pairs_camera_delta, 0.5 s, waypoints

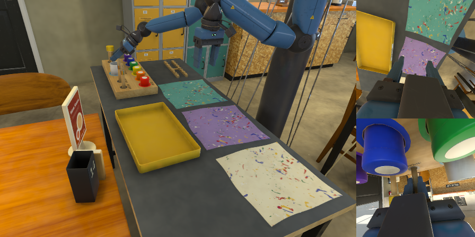R -343 -319 1244, -77 61 20, 21 54 -82, 14. L 97 -204 863, -9 83 56, 87 -21 45, 60. Base. Camera 509, 5 -84 -54

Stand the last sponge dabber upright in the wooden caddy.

R: position x=-1 y=+11 z=+7 grip=-4 | L: position x=+0 y=+0 z=+0 | base forward=+0 left=+0 turn_left=+0.0
